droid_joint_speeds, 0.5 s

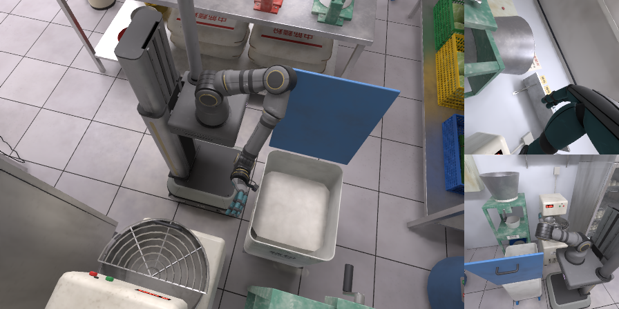R joints -7 58 -52 133 64 -80 -5, 249 -405 991, -19 -97 -12, 32 -18 93, 81, tips 12 -10 103, 18 89 104, 4 90 105. Torso joints 509. Camera 295 -597 1840, -10 41 -91, 97 26 1

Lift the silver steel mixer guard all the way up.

[0.34, 0.16, 0.29, 0.08, 0.16, 0.22, 0.19, 0.00, 0.000, 0.000, 0.000, 0.000, 0.000, 0.000, 0.000, 0.000, 0.000, 0.000]
